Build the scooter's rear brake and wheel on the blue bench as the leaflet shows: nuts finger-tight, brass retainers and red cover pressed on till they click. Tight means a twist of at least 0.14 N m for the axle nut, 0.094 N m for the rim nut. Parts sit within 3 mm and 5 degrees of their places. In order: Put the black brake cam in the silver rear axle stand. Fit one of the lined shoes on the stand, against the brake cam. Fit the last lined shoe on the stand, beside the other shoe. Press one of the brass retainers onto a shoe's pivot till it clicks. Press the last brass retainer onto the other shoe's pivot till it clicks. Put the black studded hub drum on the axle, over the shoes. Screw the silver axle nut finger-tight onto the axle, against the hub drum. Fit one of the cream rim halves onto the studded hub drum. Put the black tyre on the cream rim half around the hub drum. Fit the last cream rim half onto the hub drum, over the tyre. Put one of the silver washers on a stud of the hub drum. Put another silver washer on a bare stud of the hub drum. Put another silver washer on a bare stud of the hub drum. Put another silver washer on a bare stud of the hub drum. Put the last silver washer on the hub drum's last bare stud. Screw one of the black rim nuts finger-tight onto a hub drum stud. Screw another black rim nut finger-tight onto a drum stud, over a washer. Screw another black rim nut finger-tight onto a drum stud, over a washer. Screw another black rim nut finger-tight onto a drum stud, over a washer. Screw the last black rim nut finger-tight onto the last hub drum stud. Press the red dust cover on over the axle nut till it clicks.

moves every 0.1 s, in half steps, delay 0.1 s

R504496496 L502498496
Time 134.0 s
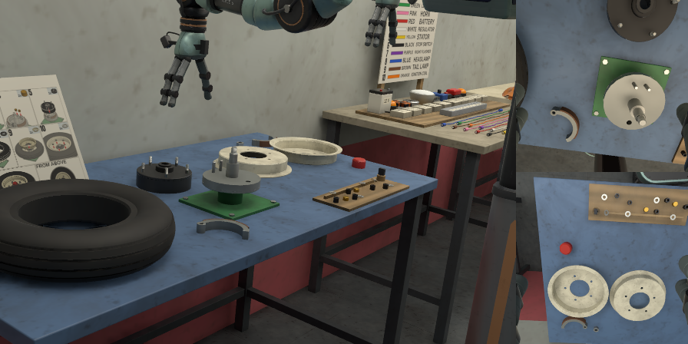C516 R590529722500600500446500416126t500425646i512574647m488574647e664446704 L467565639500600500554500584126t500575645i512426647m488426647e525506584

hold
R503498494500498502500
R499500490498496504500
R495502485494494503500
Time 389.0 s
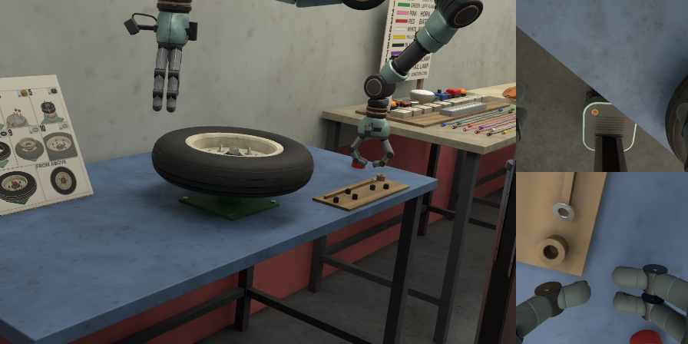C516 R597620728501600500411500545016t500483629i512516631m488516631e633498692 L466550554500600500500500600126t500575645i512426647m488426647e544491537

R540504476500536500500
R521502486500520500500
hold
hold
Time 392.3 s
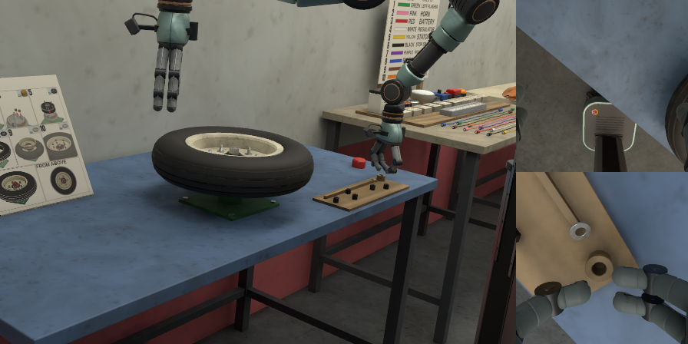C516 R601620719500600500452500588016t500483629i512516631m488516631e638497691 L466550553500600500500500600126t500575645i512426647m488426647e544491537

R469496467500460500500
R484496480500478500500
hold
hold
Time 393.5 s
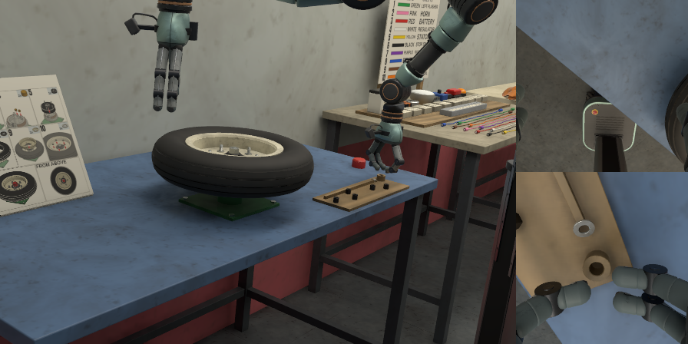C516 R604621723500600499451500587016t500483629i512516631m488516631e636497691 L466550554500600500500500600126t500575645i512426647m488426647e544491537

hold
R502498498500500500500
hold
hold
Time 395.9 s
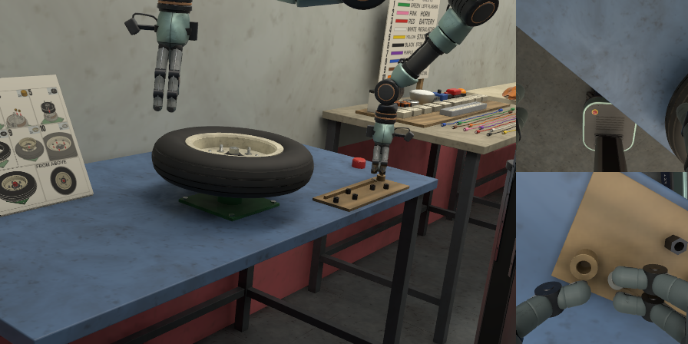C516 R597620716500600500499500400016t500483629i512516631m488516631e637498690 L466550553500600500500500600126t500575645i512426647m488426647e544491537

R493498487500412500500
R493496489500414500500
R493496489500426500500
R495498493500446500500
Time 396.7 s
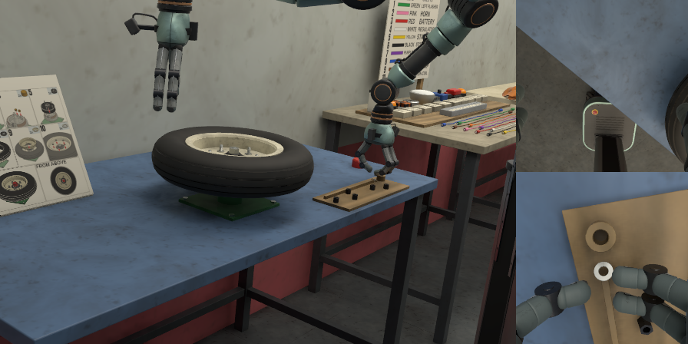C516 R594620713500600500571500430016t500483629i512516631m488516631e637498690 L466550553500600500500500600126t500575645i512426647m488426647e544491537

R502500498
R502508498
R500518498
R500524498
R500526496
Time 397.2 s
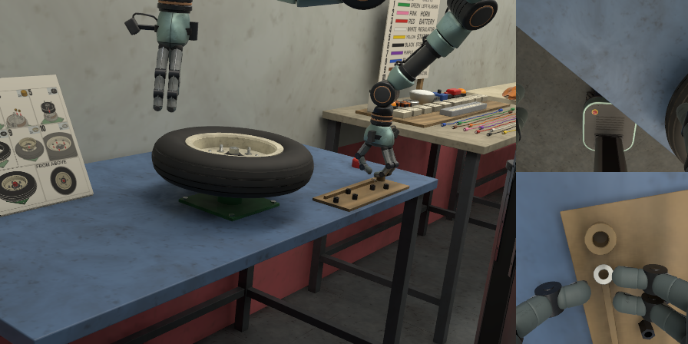C516 R594623713500600500571500429016t500483629i512516631m488516631e635502687 L466550553500600500500500600126t500575645i512426647m488426647e544491537

R502520496
R502510496
R506502499
R510500497
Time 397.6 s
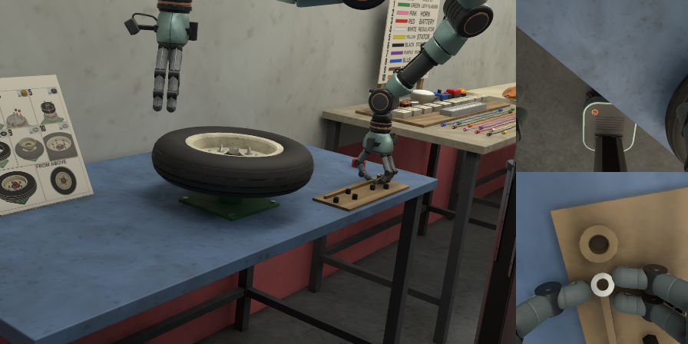C516 R594627713500600500571500429016t500483629i512516630m488516630e633504685 L466550553500600500500500600126t500575645i512426647m488426647e544491537

R512500497
R513498495
R513498495
R513500495
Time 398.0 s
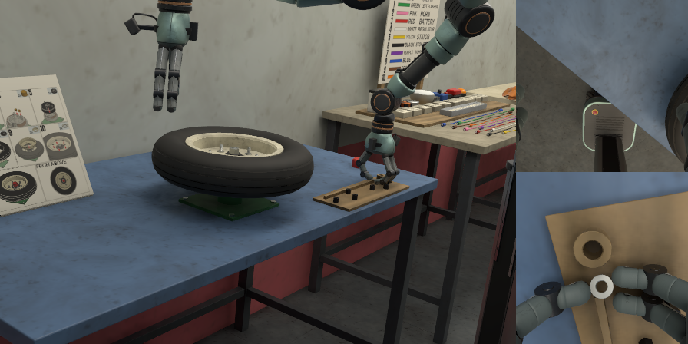C516 R596627712500600500571500429016t500483629i512516630m488516630e635504685 L466550553500600500500500600126t500575645i512426647m488426647e544491537

R513500495
R515498495t500500501
R515498495
R512500497t500501501
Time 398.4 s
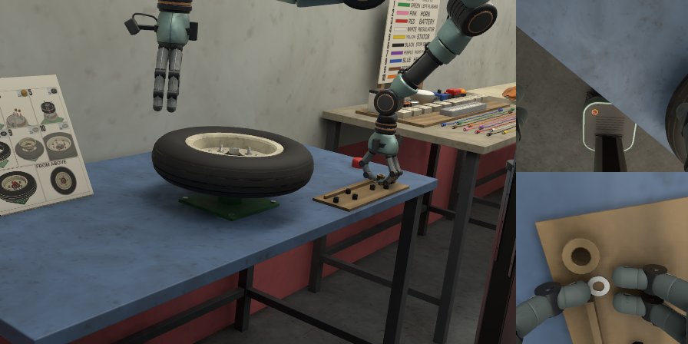C516 R599627712500600500571500429016t500483629i512516630m488516630e636503685 L466550553500600500500500600126t500575645i512426647m488426647e544491537

hold
hold
hold
hold
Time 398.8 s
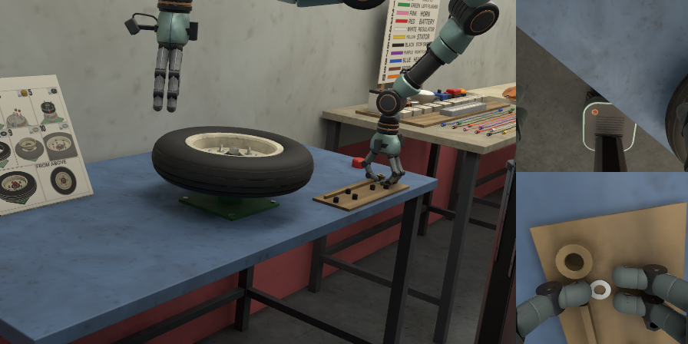C516 R599627712500600500571500429015t500484629i512516630m488516630e636503685 L466550553500600500500500600126t500575645i512426647m488426647e544491537

R500500498
R496500498
Rt500499500
Rt500503500i500496500m500496500
Rt500504500i500495500m500495500
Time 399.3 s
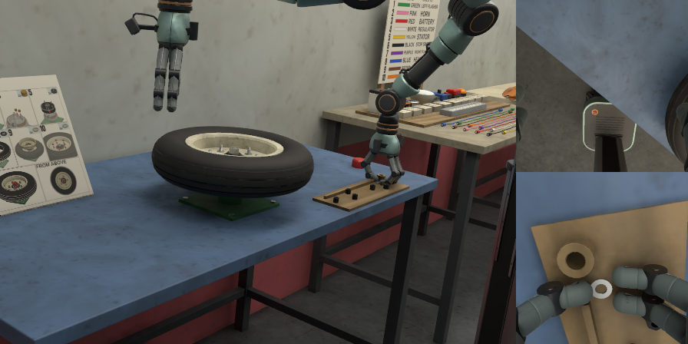C516 R599627712500600500571500429014t500484629i512515630m488515630e636503685 L466550553500600500500500600126t500575645i512426647m488426647e544491537

R498500496500502502500
Rt500504500i500495500m500495500
R500500498t500499500i500499500m500499500
Rt500501499i500499499m500499499
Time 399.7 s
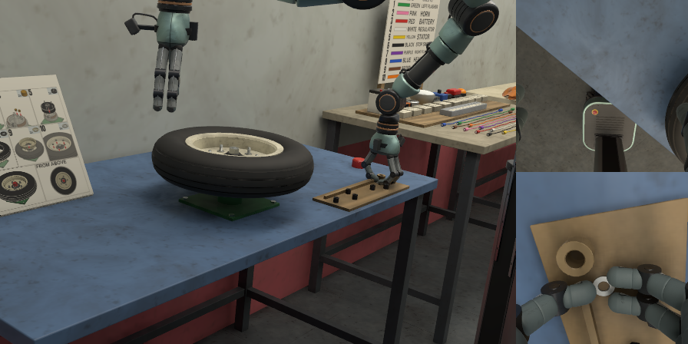C516 R599627712500600500570500429008t500487630i512512631m488512631e636503685 L466550553500600500500500600126t500575645i512426647m488426647e544491537

Rt500503497i500497498m500497498
Rt500504497
Rt500505497i500496498m500496498
Rt500505498
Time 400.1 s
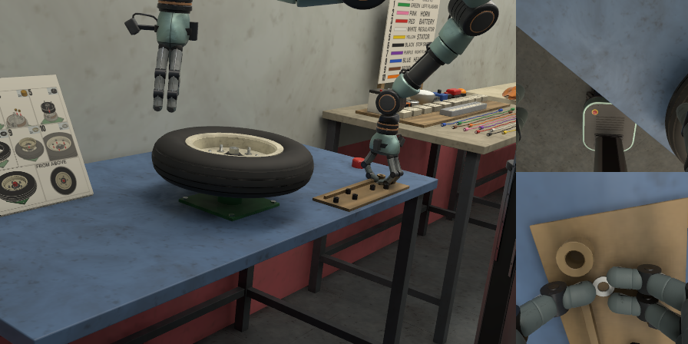C516 R599627712500600500570500429008t500487629i512512630m488512630e636503685 L466550553500600500500500600126t500575645i512426647m488426647e544491537

hold
R500498498
R500492498
R500484498
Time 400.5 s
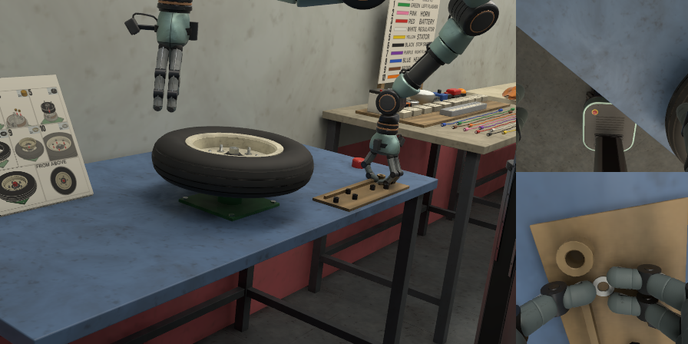C516 R599627711500600500570500429008t500487629i512512630m488512630e636503685 L466550553500600500500500600126t500575645i512426647m488426647e544491537

R495470493500502500500
R485460487500506500500
R461452466500516500500
R439450446500526500500
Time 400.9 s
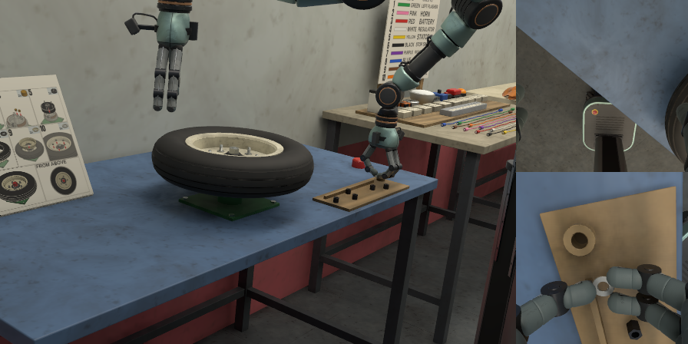C516 R595619709500600500566500425008t500487629i512512630m488512630e639497689 L466550554500600500500500600126t500575645i512426647m488426647e544491537

R426450435500532500500
R424450434500532500500
R422448434500532500500
R426450437500532500500
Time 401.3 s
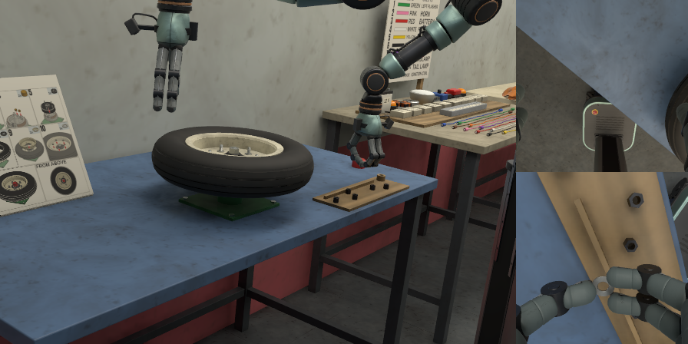C516 R579609695500600500548500412008t500487630i512512630m488512630e638497690 L466550553500600500500500600126t500575645i512426647m488426647e544491537

R424450436500534500500
R424450434500534500500
R424448434500532500500
R424450434500532500500
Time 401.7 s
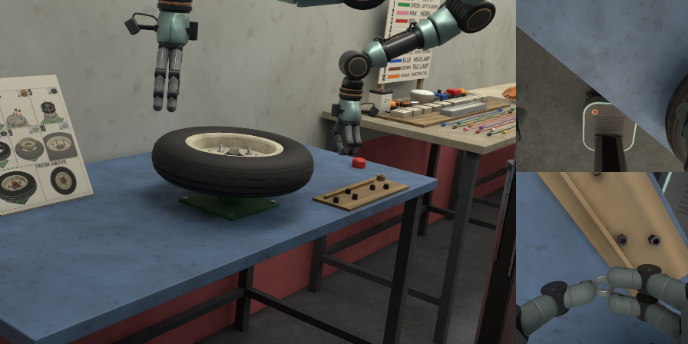C516 R563599682500600501526501403008t500487630i512512630m488512630e634504686 L466550553500600500500500600126t500575645i512426647m488426647e544491537

R422448434498534502500
R424450434498532500500
R424454434500532500500
R420462430500532500500
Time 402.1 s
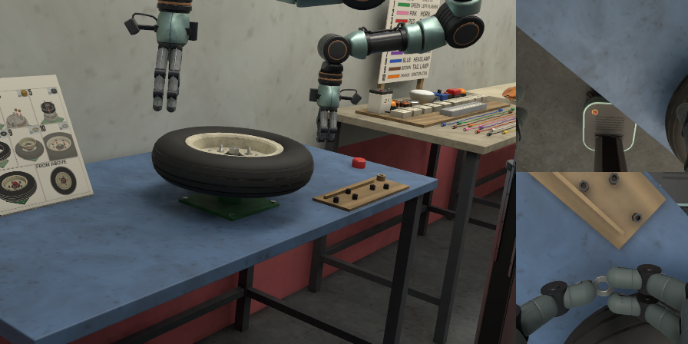C516 R546589669500600500503500400008t500487630i512512630m488512630e624514676 L466550553500600500500500600126t500575645i512426647m488426647e544491537

R418476430500532500500
R416490430500532500500
R414496428500532500500
R416498428500532500500
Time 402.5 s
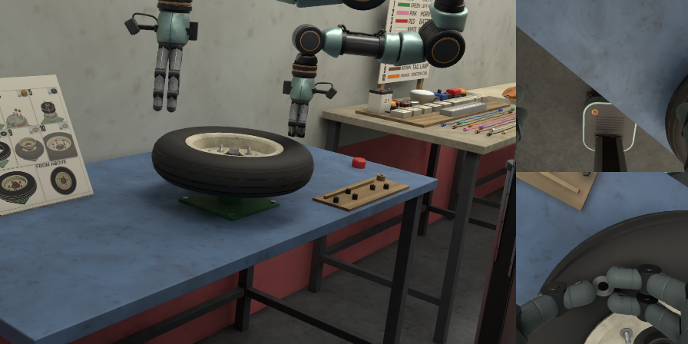C516 R529586655500600500479500402008t500487630i512512630m488512630e609524656 L466550553500600500500500600126t500575645i512426647m488426647e544491537

R418504428502532500500
R420510432502532502500
R435512444500526502500
R454510459500518502500
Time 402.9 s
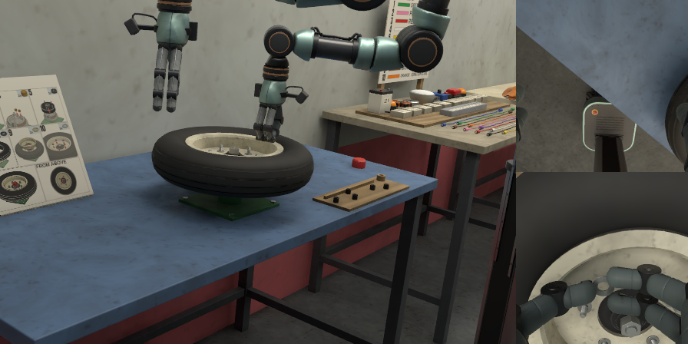C516 R512588641500600500459500409008t500487630i512512630m488512630e592525640 L466550553500600500500500600126t500575645i512426647m488426647e544491537

R480506480
hold
R504498500500502500500
hold
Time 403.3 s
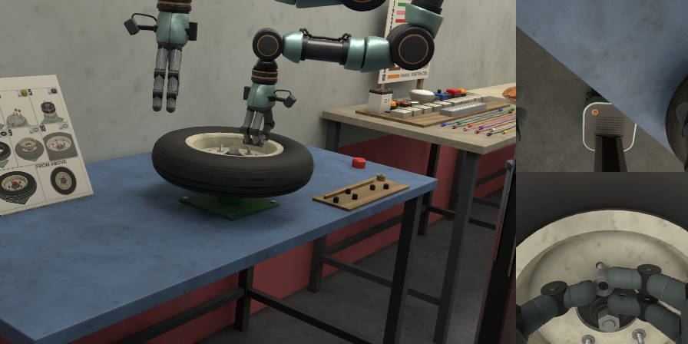C516 R509589639500600500455500411008t500487630i512512630m488512630e590525638 L466550553500600500500500600126t500575645i512426647m488426647e544492537

R502498498500500500500
R502500498
R502508500
R502516502t500505496i500497499m500497499
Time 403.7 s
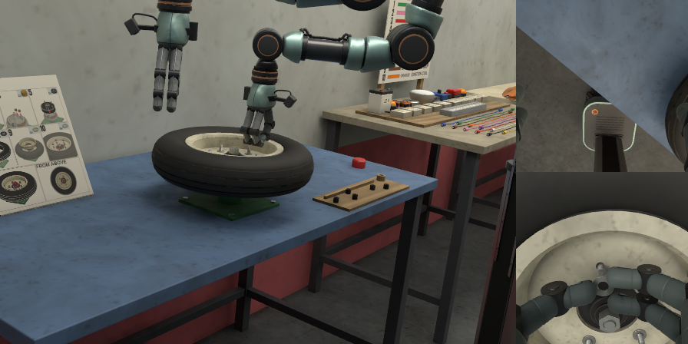C516 R509590639500600500455500411008t500487630i512512630m488512630e589525638 L466550553500600500500500600126t500575645i512426647m488426647e544491537

R502520502
R502520502
R500516500
R500512500
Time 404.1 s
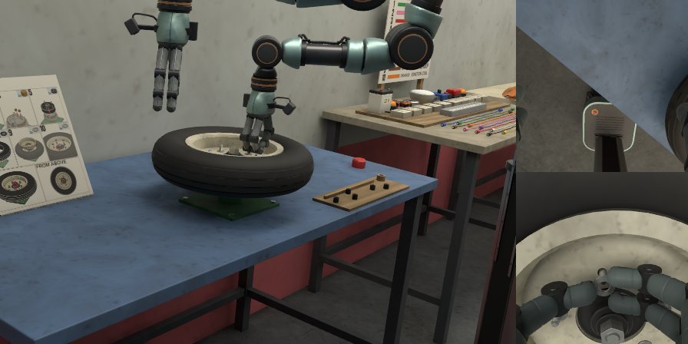C516 R509595639500600500455500411008t500487629i512512631m488512631e589525638 L466550553500600500500500600126t500575645i512426647m488426647e544491537

R502508498
R502508498
R502510498
R502510498
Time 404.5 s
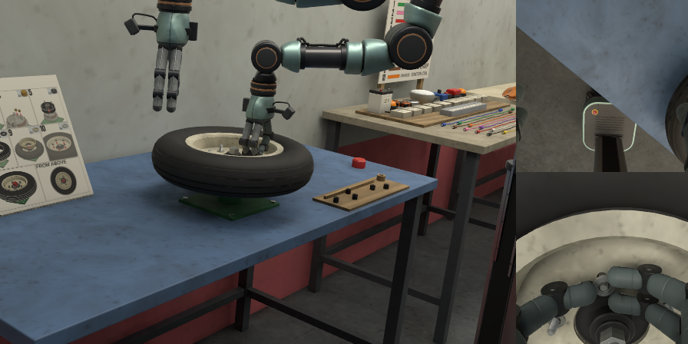C516 R509597639500600500455500411008t500487629i512512631m488512631e588525638 L466550553500600500500500600126t500575645i512426647m488426647e544491537

R502512498
R502510498
R502506498
R502500498500502500500t500503498
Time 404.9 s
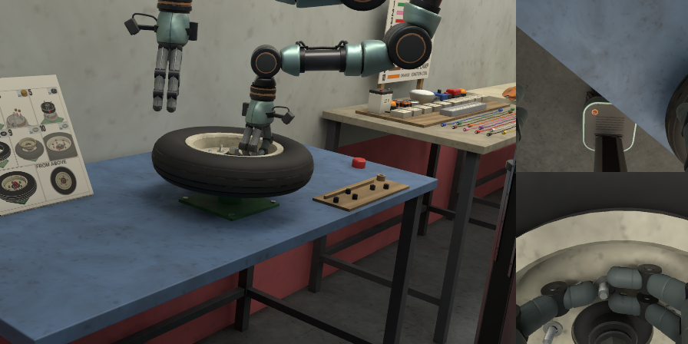C516 R509599639500600500455500411008t500487629i512512631m488512631e588525638 L466550553500600500500500600126t500575645i512426647m488426647e544491537

Rt500501499i500499499m500499499
Rt500499500i500501500m500501500
Rt500498500i500503500m500503500
R502498500t500496500i500504500m500504500
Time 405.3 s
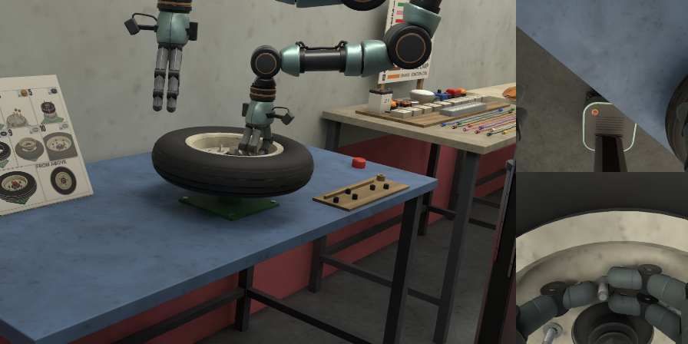C516 R509599639500600500454500411009t500486629i512513631m488513631e588525638 L466550553500600500500500600126t500575645i512426647m488426647e544491537

Rt500497500
hold
Rt500499501
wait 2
R502496498
R502490498
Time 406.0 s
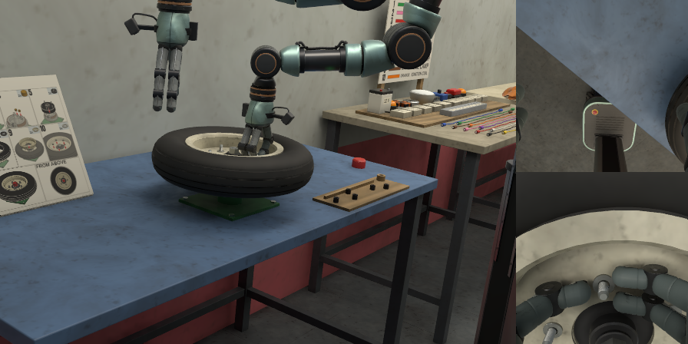C516 R509599639500600500454500411016t500483630i512516631m488516631e588524638 L466550553500600500500500600126t500575645i512426647m488426647e544491537

R502480498
R502468500
R502446500
R502430498
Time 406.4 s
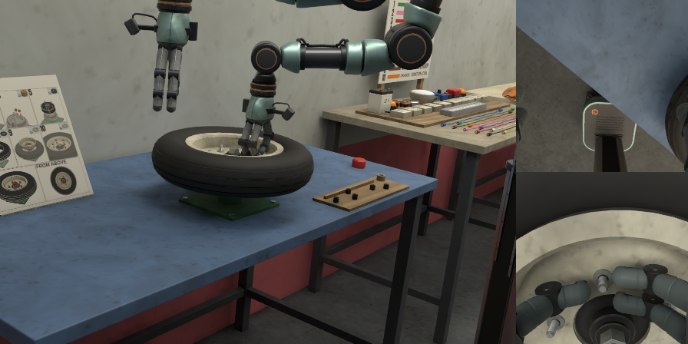C516 R509595639500600500454500411016t500483630i512516631m488516631e589525638 L466550553500600500500500600126t500575645i512426647m488426647e544491537

R502432498
R502448500
R502472500
hold
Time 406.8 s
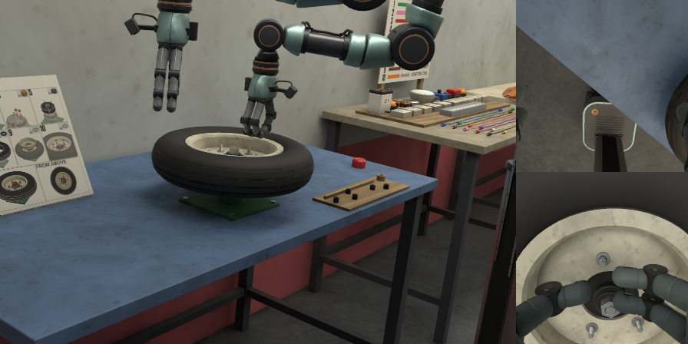C516 R509582639500600500454500411016t500483630i512516631m488516631e590525639 L466550553500600500500500600126t500575645i512426647m488426647e544491537

hold
R502498498
hold
Rt500494506i500507506m500507506
Rt500477516i500524516m500524516
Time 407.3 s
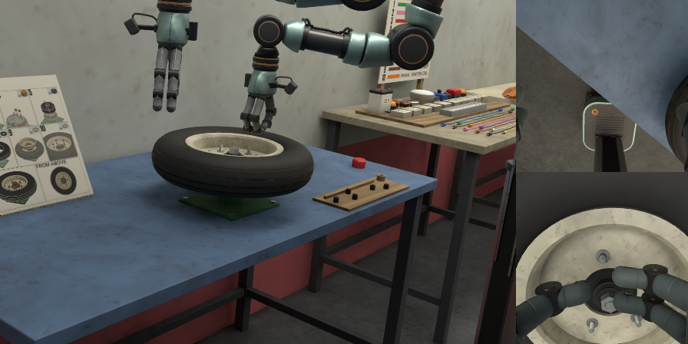C516 R509582639500600500454500411018t500482631i512517632m488517632e589525638 L466550553500600500500500600126t500575645i512426647m488426647e544491537

Rt500458517i500540517m500540517
Rt500452510i500546510m500546510
Rt500463501
Rt500479497i500520498m500520498
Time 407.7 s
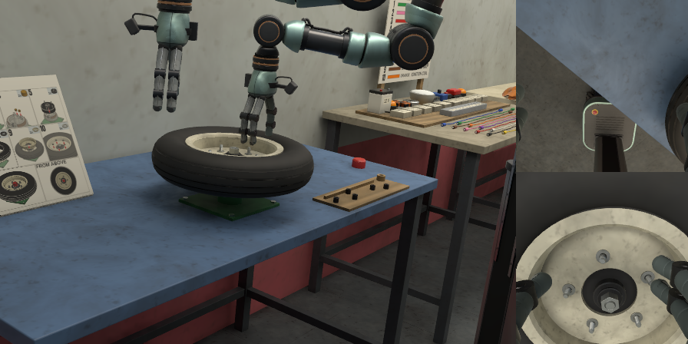C516 R509582639500600500454500411112t500434647i512563648m488563648e589525638 L466550553500600500500500600126t500575645i512426647m488426647e544491537

Rt500491498i500511498m500511498
hold
hold
hold
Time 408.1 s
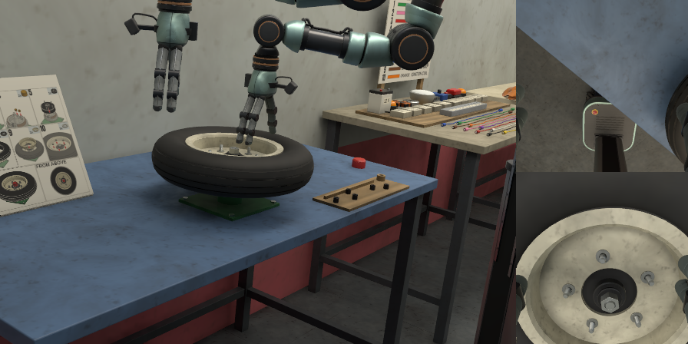C516 R509582639500600500454500411126t500425645i512574646m488574646e589525638 L466550553500600500500500600126t500575645i512426647m488426647e544491537

R513498507500498500500t500505500i500495500m500495500
R525498514t500513500i500487500m500488500
R542498526500498500500m500488500
R553498533500496500500t500510500i500489500m500489500
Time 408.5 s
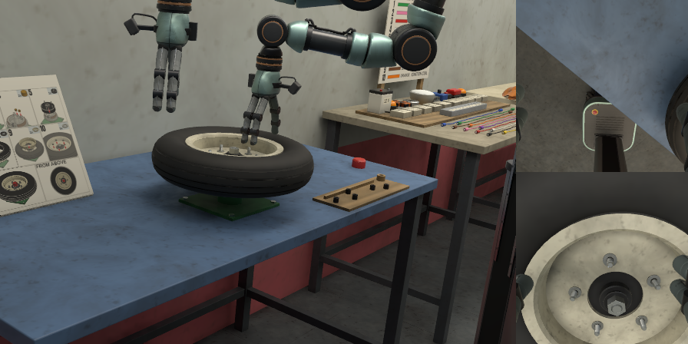C516 R514582642500600500455500410111t500435646i512563647m488564647e594526642 L466550553500600500500500600126t500575645i512426647m488426647e544491537

R563498538500494500500t500507500i500488500m500489500
R566498540t500506500i500488500m500488500
R566498542500496500500t500505500i500488500m500489500
R568500543500494500500t500506500i500488500m500489500
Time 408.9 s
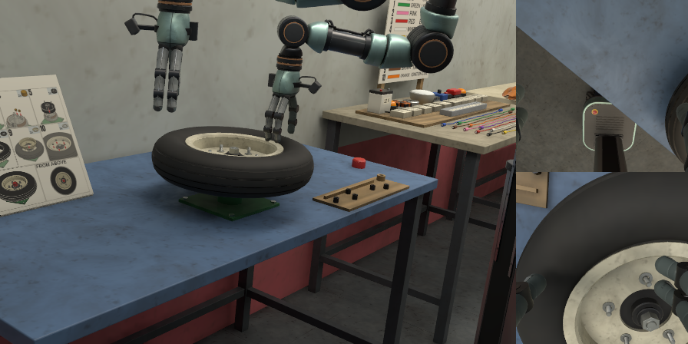C516 R527582651500600500458500409090t500443646i512550647m488551647e607525652 L466550553500600500500500600126t500575645i512426647m488426647e544491537

R566500542500494500500t500507500i500488500m500488500
R568498543500494500500t500508500i500488500m500488500
R568498543t500509500i500488500m500488500
R566498540500496500500t500509500i500488500m500488500
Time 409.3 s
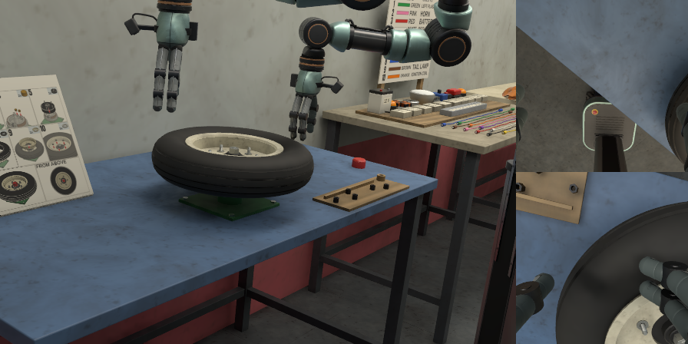C516 R540582660499600500462500407069t500451646i512537647m488538647e620520667 L466550553500600500500500600126t500575645i512426647m488426647e544491537

R568500541498494500500t500509500i500488500m500488500
R566504540498494500500t500509500i500488500m500488500
R564516540500496500500t500511500i500488500m500487500
R561528538500496500500t500512500i500490500m500488500
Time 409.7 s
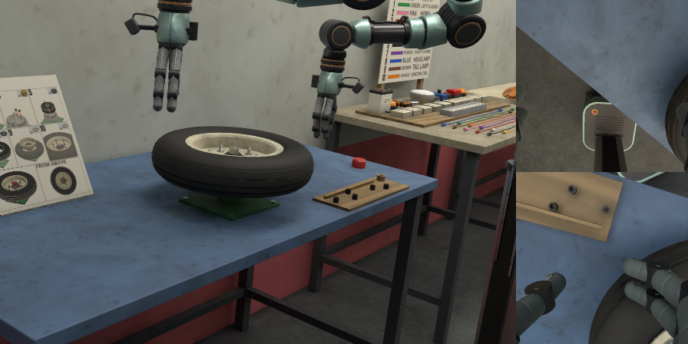C516 R553584668500600500466500406044t500462646i512523647m488524647e630508682 L466550554500600500500500600126t500575645i512426647m488426647e544491537

R559536538500494500500t500512500i500495500m500494500
R559536536500494500500t500513500i500496500m500495500
R559536536500494500500t500513500
R561536536t500503499i500496499m500496499
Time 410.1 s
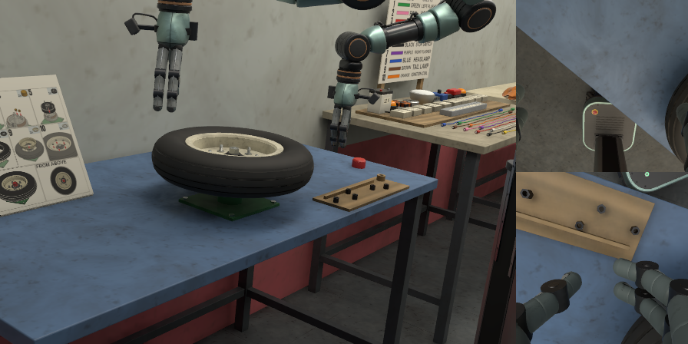C516 R565591676500600499469499405022t500477646i512517647m488517647e637499689 L466550553500600500500500600126t500575645i512426647m488426647e544491537

R559536536500496500500t500503500i500499500m500499500
R559534536500494500500t500503500
R559534536502494500500t500504500m500501500
R559534536502496500500
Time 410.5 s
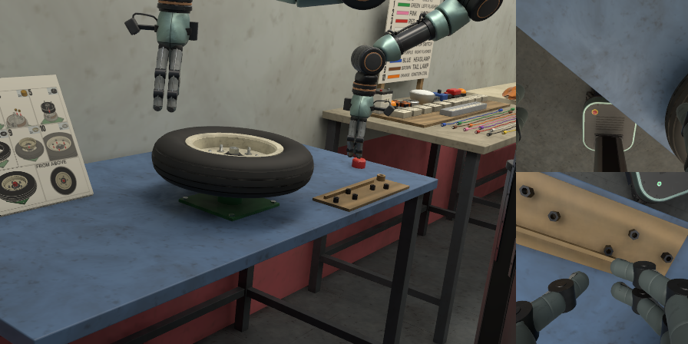C516 R577599684500600500473500404017t500482646i512516647m488515647e641493692 L466550554500600500500500600126t500575645i512426647m488426647e544491537

R559536536500496500500
R559536536500494500500
R561536536500494500500
R559536536
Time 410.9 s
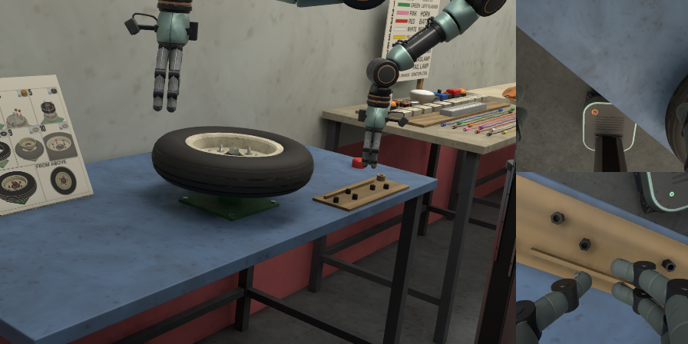C516 R589607692500600500476500403016t500482646i512516647m488516647e644491692 L466550553500600500500500600126t500575645i512426647m488426647e544491537

R555534531500496500500
R553532531
R542524524502496500500
R531516517502496500500
